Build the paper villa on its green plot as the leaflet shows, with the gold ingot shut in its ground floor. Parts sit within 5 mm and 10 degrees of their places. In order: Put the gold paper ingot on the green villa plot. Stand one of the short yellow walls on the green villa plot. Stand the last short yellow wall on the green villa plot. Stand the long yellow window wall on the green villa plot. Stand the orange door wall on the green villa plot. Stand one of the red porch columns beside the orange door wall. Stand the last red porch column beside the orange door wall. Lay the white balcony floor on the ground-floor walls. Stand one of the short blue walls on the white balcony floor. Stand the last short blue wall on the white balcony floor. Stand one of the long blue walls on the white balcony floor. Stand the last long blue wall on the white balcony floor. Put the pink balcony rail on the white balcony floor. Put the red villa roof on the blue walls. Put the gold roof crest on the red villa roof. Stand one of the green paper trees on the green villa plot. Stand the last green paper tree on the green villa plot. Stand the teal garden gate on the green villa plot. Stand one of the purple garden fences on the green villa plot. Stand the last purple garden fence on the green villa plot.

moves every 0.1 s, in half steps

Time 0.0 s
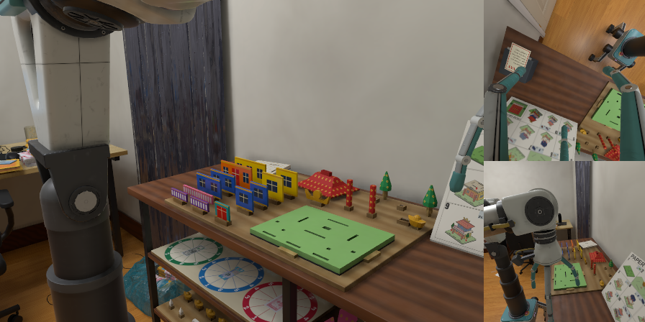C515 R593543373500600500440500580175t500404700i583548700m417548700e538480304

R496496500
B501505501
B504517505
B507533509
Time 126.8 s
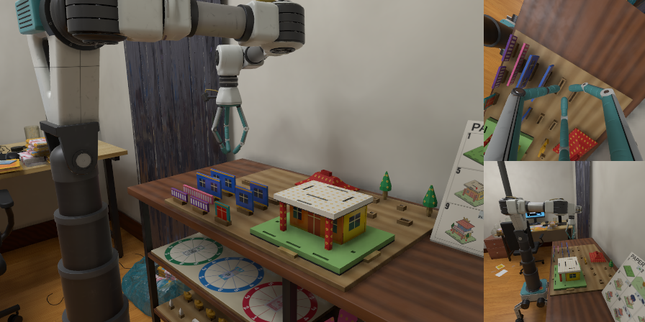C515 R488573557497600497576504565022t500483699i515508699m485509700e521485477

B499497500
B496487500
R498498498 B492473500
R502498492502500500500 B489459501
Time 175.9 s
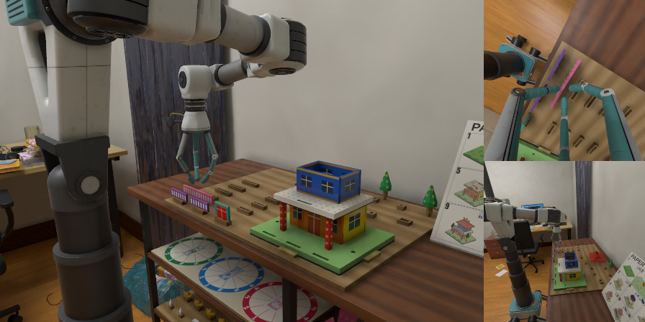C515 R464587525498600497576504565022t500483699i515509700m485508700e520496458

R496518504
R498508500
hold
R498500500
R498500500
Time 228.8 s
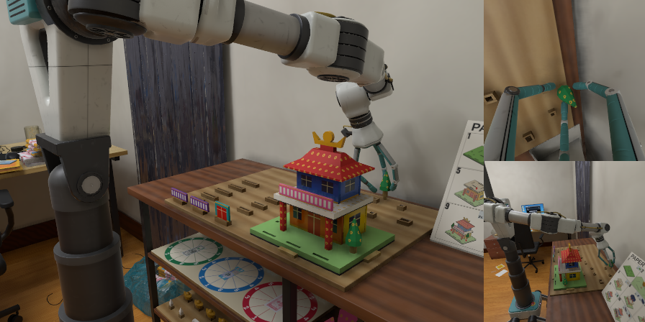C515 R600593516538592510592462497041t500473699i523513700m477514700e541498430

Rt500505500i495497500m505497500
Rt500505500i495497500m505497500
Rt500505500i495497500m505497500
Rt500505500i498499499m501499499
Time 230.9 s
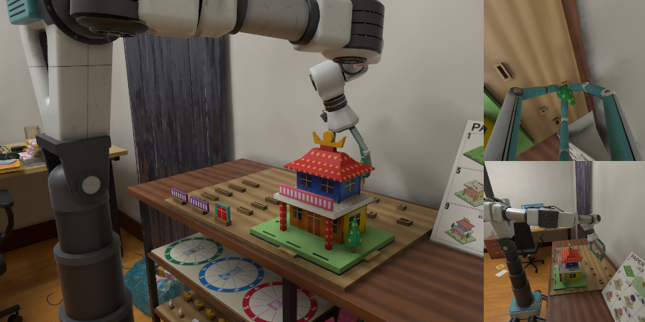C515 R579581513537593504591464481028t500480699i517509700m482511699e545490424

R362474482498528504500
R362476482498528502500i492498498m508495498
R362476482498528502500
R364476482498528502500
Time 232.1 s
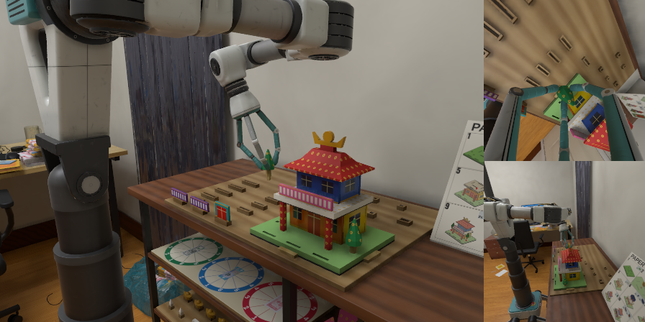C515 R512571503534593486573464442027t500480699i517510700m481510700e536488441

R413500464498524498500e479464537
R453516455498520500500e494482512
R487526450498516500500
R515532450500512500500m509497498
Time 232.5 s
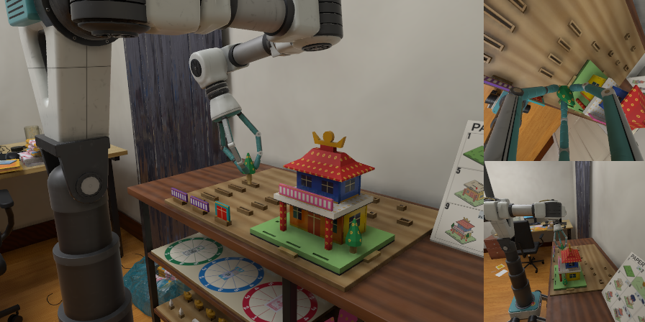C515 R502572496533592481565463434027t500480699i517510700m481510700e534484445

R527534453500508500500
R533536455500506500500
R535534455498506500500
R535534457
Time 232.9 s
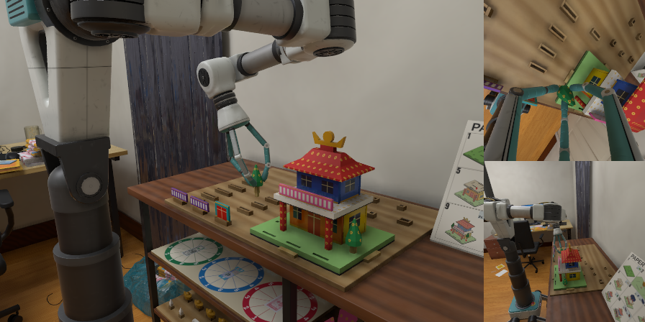C515 R507578488532592480562463431027t500480699i517510700m482511700e539487438

R535534457500506498500
R535534457500506498500
R533534457500506498500
R531526461
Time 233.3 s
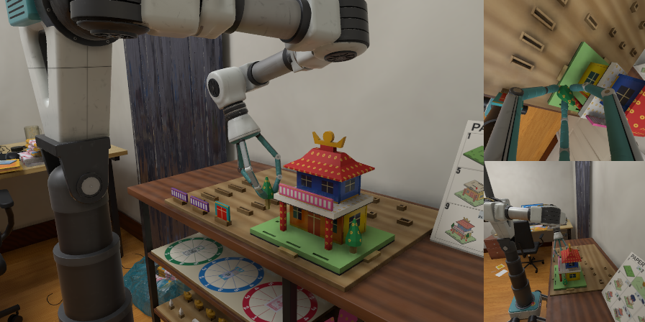C515 R513584481532592479560463429027t500480699i517510700m482511700e542489431

R527518467500504500500
R517510478
R508508488
hold
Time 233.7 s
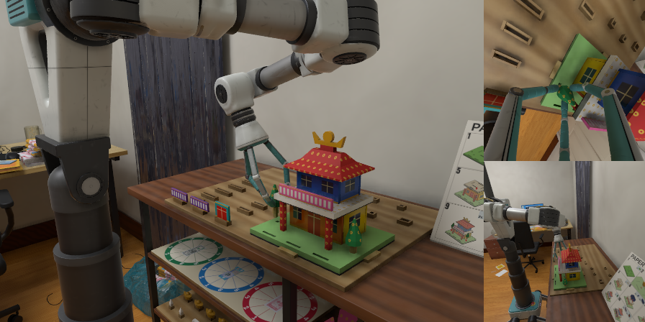C515 R517587476532592478559463428027t500480699i517510700m482511700e544490426

R498504500i493497498m508495497
hold
hold
hold
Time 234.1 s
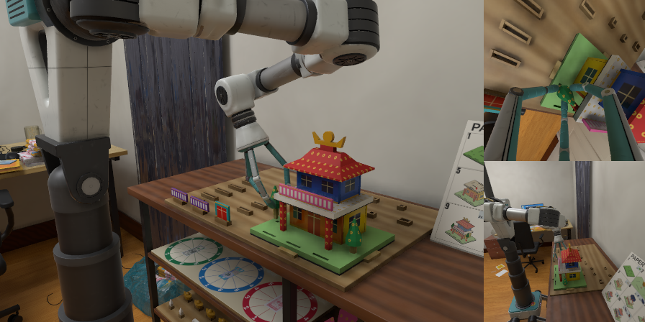C515 R517588476532592478559463428027t500480699i517509700m482510699e544491426

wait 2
R498500498504502500500
R500502496508504500500
R502504494510504500500
R504504492510504500500
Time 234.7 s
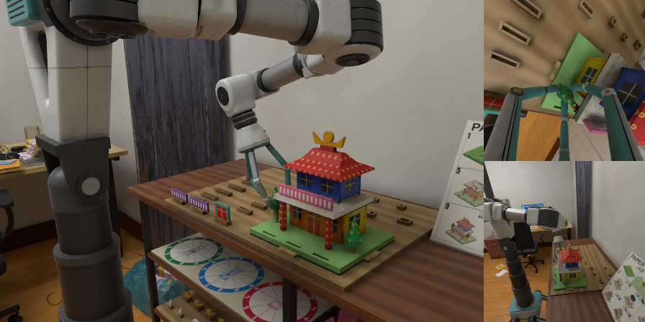C515 R518589476531593481557466426027t500480699i517509700m482510699e545491423

R502504496
R500506498
R498508500
R498510500
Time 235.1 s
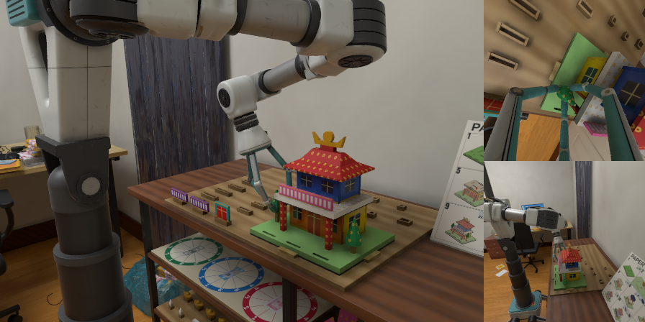C515 R518590476531594483557468424027t500480699i517509700m482510699e546491421

hold
hold
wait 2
R498506500
R498512500t500502499i495499498m506497498
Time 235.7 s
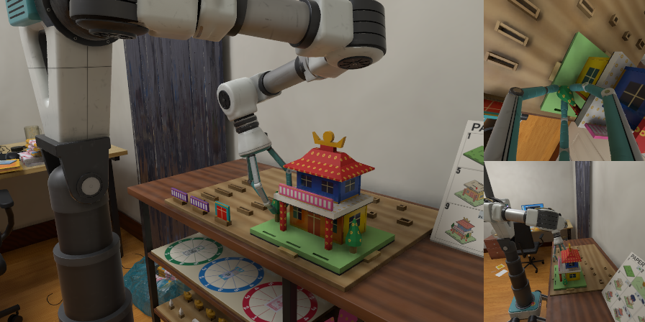C515 R518591476531594483557467424027t500480699i517509700m482510699e546492422

R498512500t500501500i498500500m502499500
Rt500499500i501500500m499500500
Rt500499500i501501500m499501500
Rt500498500i502501500m499501500
Rt500497500i502501500m498501500
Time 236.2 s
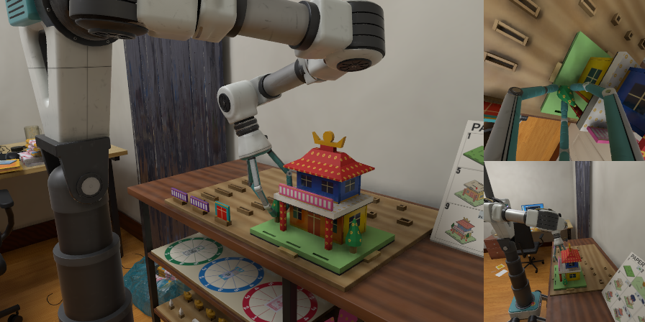C515 R518593476531594483557467424031t500479699i519510700m480512700e546493422

Rt500494500i506503500m495502500
R496498500i505503500m496502500
hold
Rt500499501
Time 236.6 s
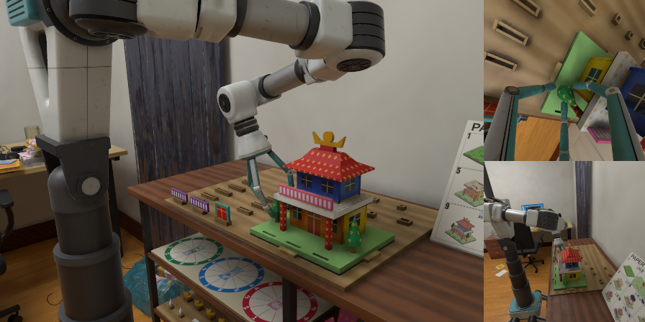C515 R518593475531594483557467424043t500472700i524514700m476514700e545493422

hold
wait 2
R496480500500494502500
R492462502498484504500
R480440503496466508500
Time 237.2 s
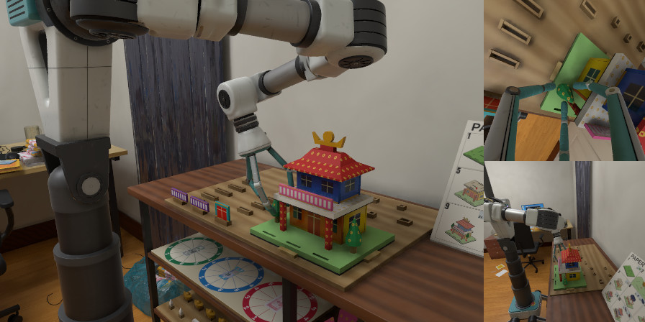C515 R518589476531594484561468428043t500472700i524514700m476514700e546492421

R466430507494448512500
R450436511494434514500
R440448514494426516500t500503500i497499500m503498500
R432462514494422514500t500506500i495498500m505497500
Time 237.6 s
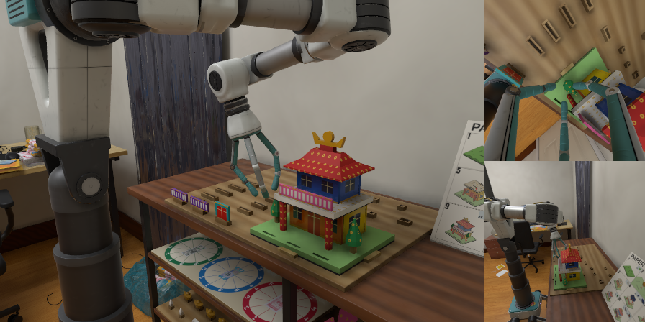C515 R510580478528596492585472456040t500474700i523513700m477513700e547485421

R430468516494422512500i495497500m505497500
R430472516494420510500t500506500i495497500m505497500
R430472516496420508500t500505500i495497500m505498500
R430474514496420508500t500507498i491495497m509495497
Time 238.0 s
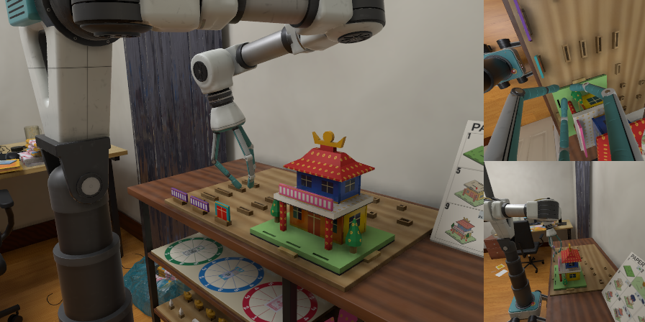C515 R498575481524597501597476500024t500482700i517509700m484509700e546481425

R430478514498420506500t500501500i498499500m502499500
R434490514498422504500
R440508512500422502500t500498501
R450532509500430500500e492502518
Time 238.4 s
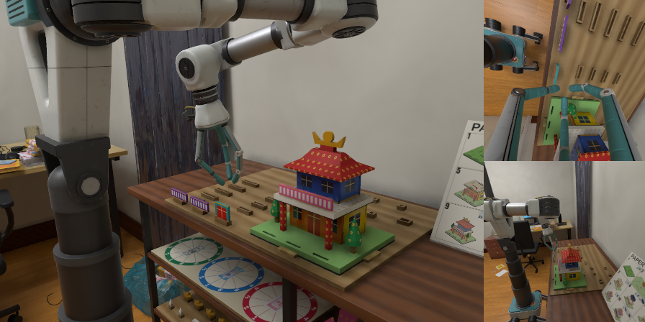C515 R488575484520598510588478542022t500482700i515509700m485509700e544479429

R464552507500440498500e494514514
R478554503500456498500
R488546502500472498500
R496530500
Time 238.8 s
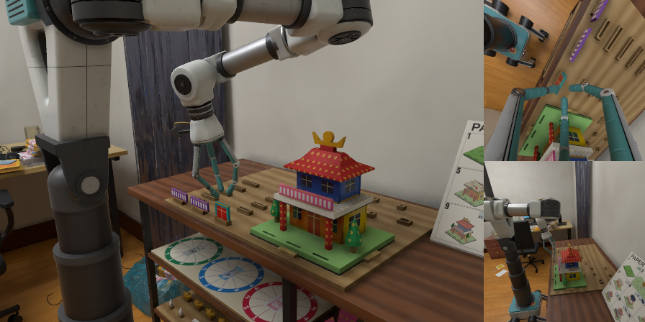C515 R484583485518597514574477563022t500482700i515509700m485509700e542481432

R496518500
hold
R496504500
hold
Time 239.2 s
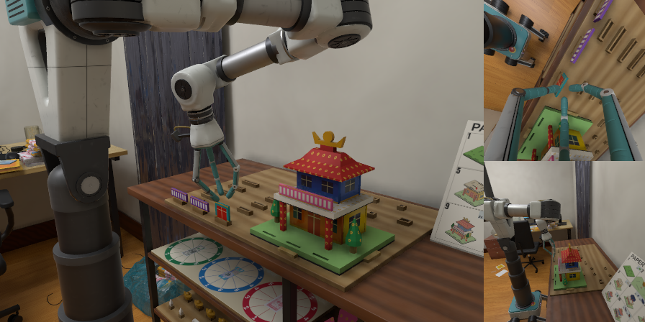C515 R484585485518597515574477563022t500482700i515509700m485509700e542483432

hold
hold
R498514500
R500530500
R500542500
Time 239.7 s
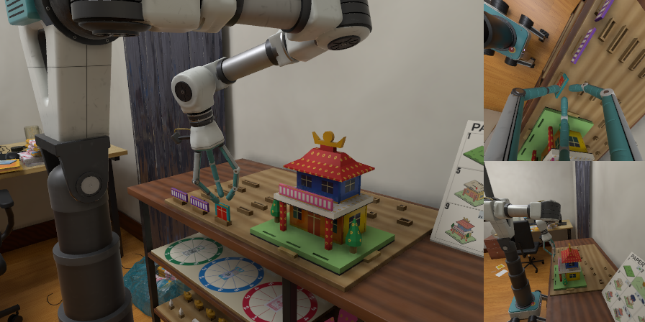C515 R484587485518597515574477563022t500482700i515509700m485509700e542484432

R498540500
R496526500
hold
R498502500
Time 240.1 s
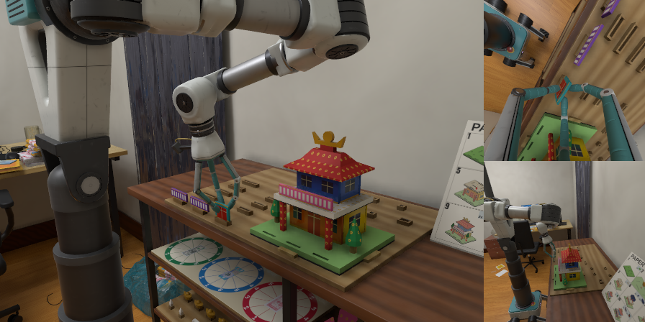C515 R484592485518597515574477563022t500482700i515509700m485509700e542488432

R498500500t500503500i497498500m503498500
Rt500505500i495497500m505497500
Rt500505500
Rt500505500i495497500m505497500
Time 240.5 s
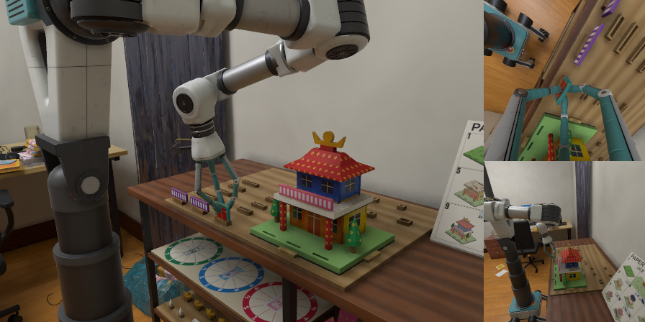C515 R484593485518597515574477563013t500487700i511506700m489506700e542488432

Rt500505500i495497500m505497500
Rt500501500i495497500m505497500
Ri495497499m505496499
Ri494496499m506496499
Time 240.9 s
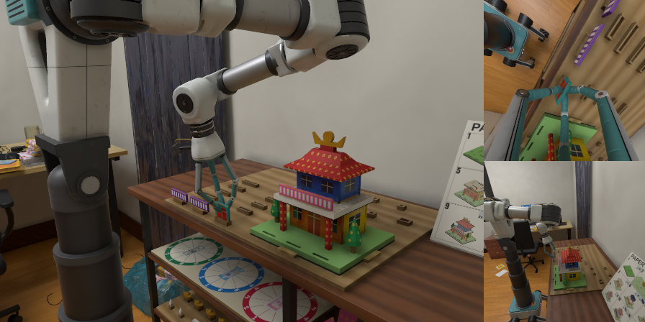C515 R484593485518597515574477563006t500488700i507504700m494504700e542488432

Rt500507498i495496497m505496497
Rt500511496i491494495m510494495
Rt500512496i490494495m510494495
hold
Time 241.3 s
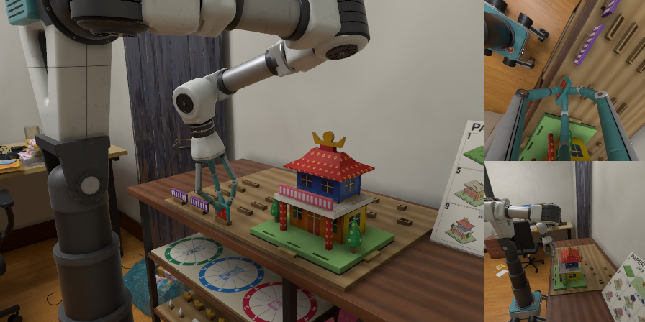C515 R484593485518597515574477563003t500489699i505504699m495504699e542488432

hold
R498484500
R498470498
R504452492
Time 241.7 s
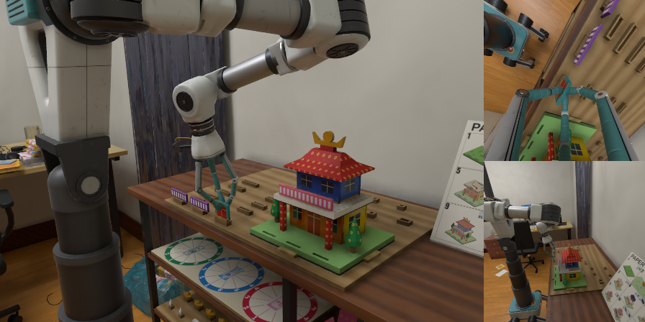C515 R484591485517597515574477563003t500489699i505504699m496504699e542487432

R517444480
R539452457
R560464432
R576478414
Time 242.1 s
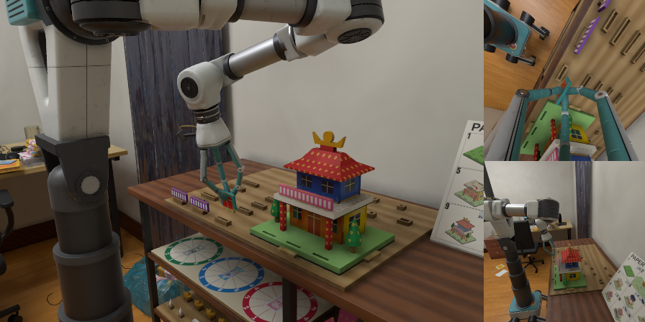C515 R490583479518597515574477563002t500490699i505504699m496504699e546481423

R582482406
R585484404
R585482404
R585482404498500500500e510468332
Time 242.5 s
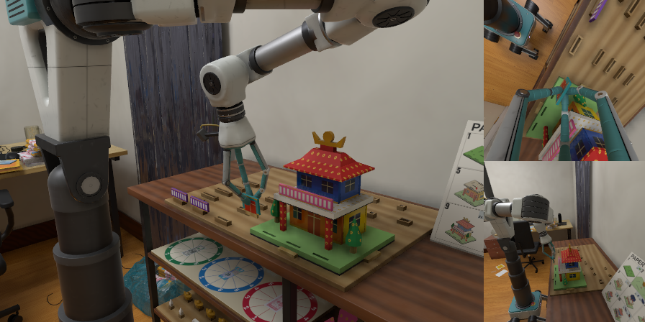C515 R504581463517597515574477563002t500490699i505504699m496504699e552476398

R582484408e498470332
R576490412
R568500422498502500500
R552518439
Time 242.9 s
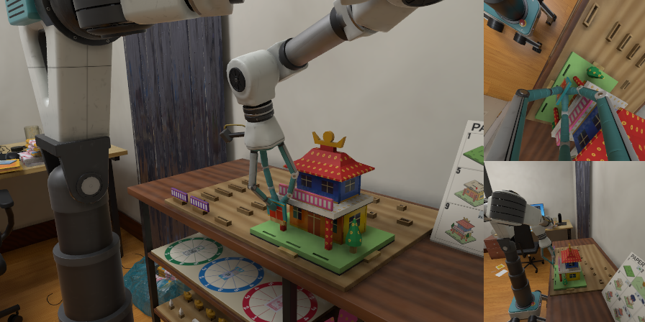C515 R518579448517597515574478563002t500490699i505504699m496504699e551472372

R537534459
R519538476
R508532490
R500522496
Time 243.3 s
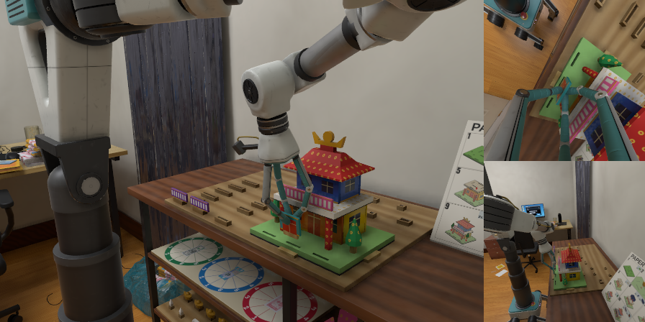C515 R523585443517598514574478563002t500490699i505504699m496504699e550474364

R498514500
R498508500
R498504500
R496502500
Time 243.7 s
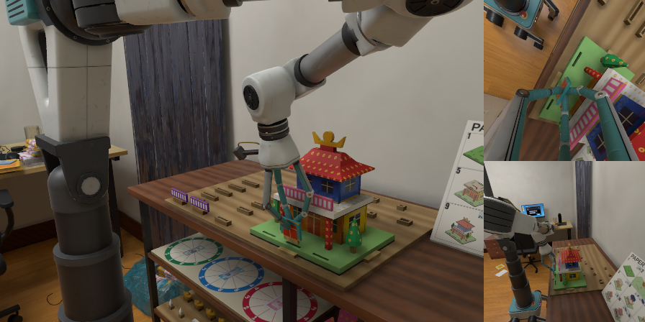C515 R523587443517597514574478563002t500490699i505504699m496504699e550475365

hold
hold
hold
hold
R502500504498500502500
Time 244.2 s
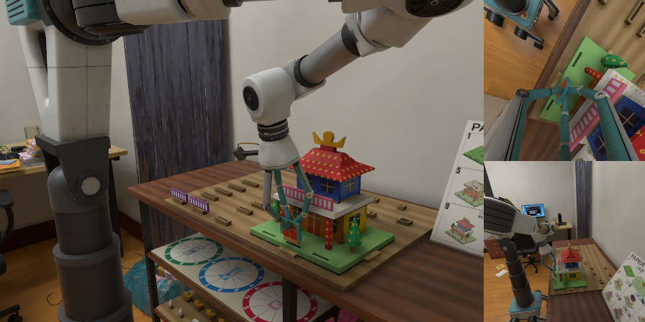C515 R523587443517598514574478563002t500490699i505504699m496504699e550476365

R504502506496500506500
R506504508494500506500
R504506508
R502506504498500502500
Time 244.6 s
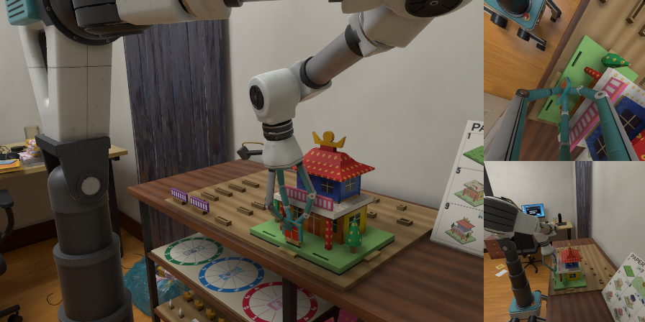C515 R524588444514598511575482564002t500490699i505504699m496504699e550476366

R498506502
R498508500
R496508500
R496506502
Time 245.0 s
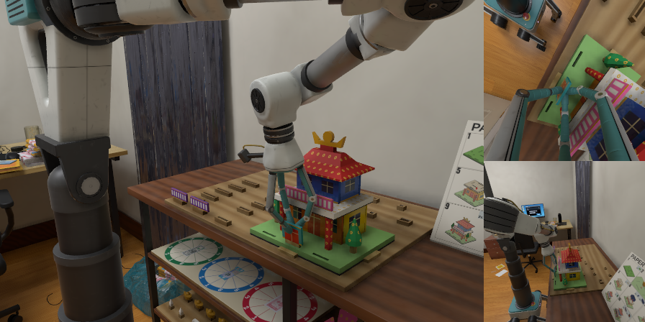C515 R524590444514598511575482564002t500490699i505504699m496504699e551476367

hold
hold
R498498500
hold
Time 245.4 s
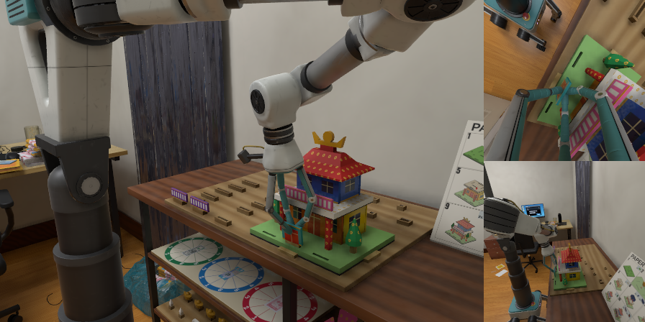C515 R524590444514598511575482564002t500490699i505504699m496504699e551477367

hold
R496506500502500496500
R496512500504500494500t500507498i493495497m507495497
R496512500504500494500t500502499i498498499m502498499
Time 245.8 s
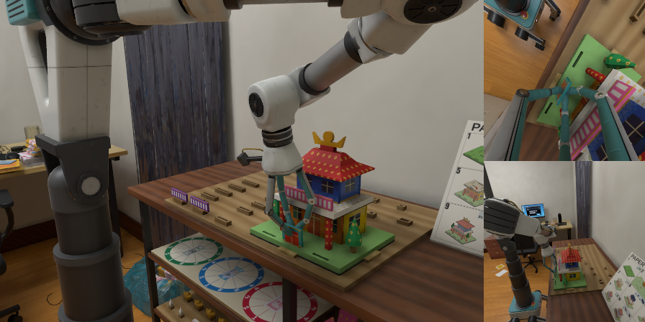C515 R524592444516598513575480563003t500489699i505504699m496504699e551477367

R496506500504500496500t500499500i501500500m499500500
Rt500499500i501501500m499501500
Rt500498500i502501500m498501500
Rt500498500i502501500m498501500
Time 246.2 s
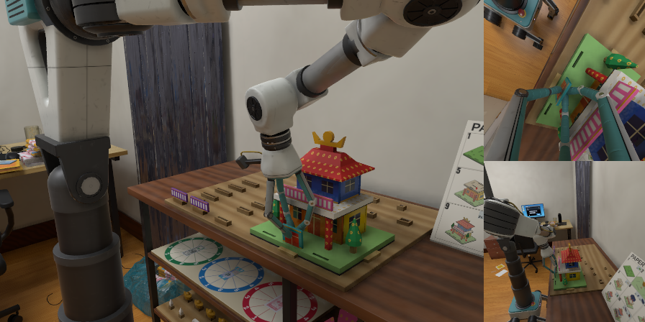C515 R524592444517598514574478563007t500487699i507506699m494506700e551478367

Rt500494500i507503500m493503500
Rt500496500m493503500
Rt500499500m495502500
Ri502500500m498500500
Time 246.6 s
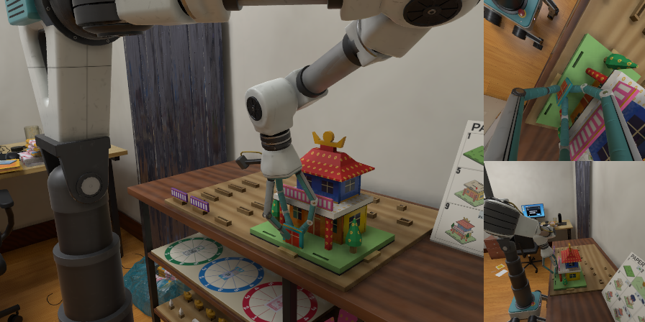C515 R524592444517598514574478563019t500483699i513509699m487509700e551478367

hold
hold
hold
R494482504e498488498
R488466512
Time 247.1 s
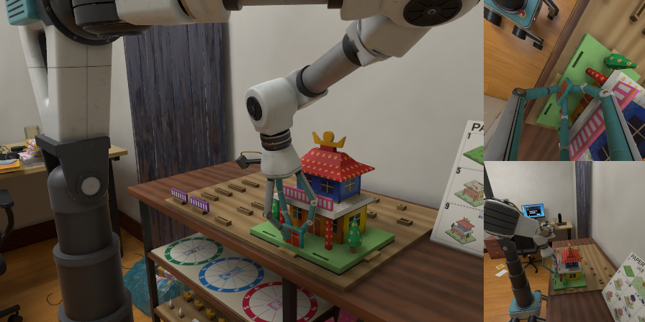C515 R524592444517598514574478563019t500484699i513508699m487508700e551478367

R465460535
R442466561
R422476582
R411482596e508510646
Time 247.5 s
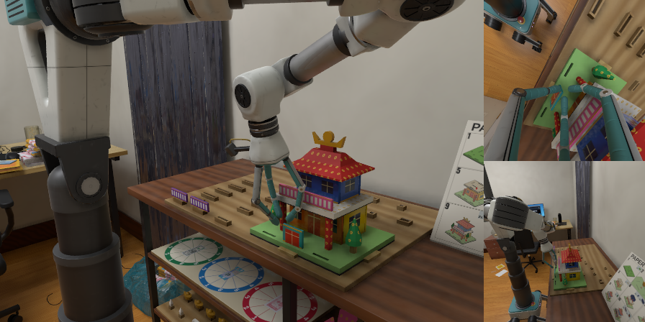C515 R517586452517598514574478563019t500484699i513508699m487508700e553476379

R403484600e500512654
R401484599e490510654
R401484599
R403486600502498500500t500498500i502501500m498501500
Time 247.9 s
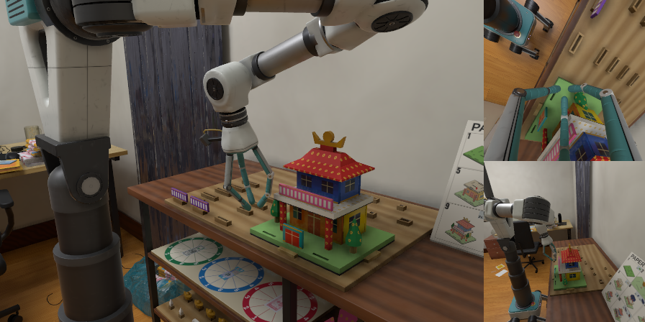C515 R502584468517598514574478563019t500484699i513508699m487508700e551478406

R401486599
R403484600
R401484599
R403484600
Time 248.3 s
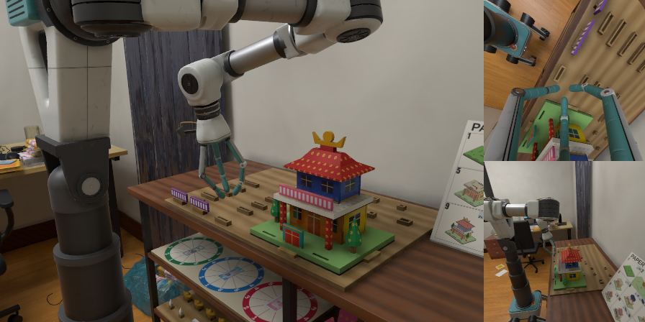C515 R486582485517598514574478564023t500482699i515509699m485509700e543481430

R405488598
R410494594
R424514576
R440534558
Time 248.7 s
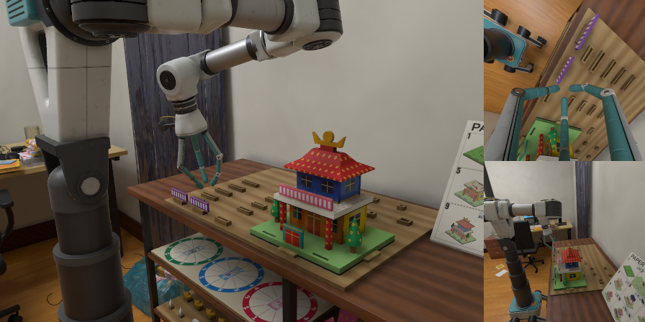C515 R471581500517598514574478564023t500482699i515509699m485509700e532484448

R463542535
R480540517
R494528506
R498518500
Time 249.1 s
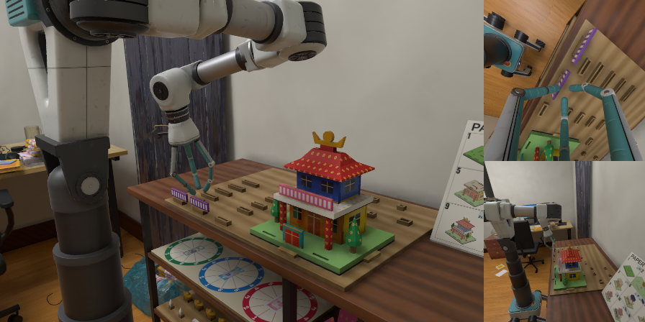C515 R467588505517598514574478564023t500482699i515509699m485509700e527489452

hold
hold
R496500500
hold
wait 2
